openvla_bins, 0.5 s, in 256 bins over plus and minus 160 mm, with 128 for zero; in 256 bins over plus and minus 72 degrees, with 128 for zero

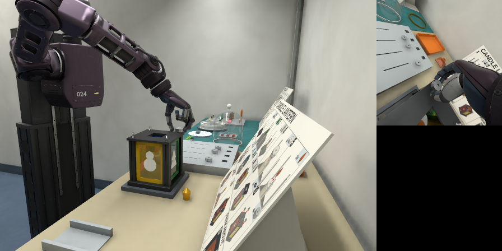R -29 7 722, -3 98 18, 100 1 9, 27, tips 12 20 104, 20 59 106, 5 59 105, -8 33 53, -18 33 47. Base. Camera 287, 2 -98 -20

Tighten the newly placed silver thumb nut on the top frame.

129 128 128 129 65 116 86 128 128 128 128 128 128 128 128 128 128 128 130 128 128 129 128 128 128
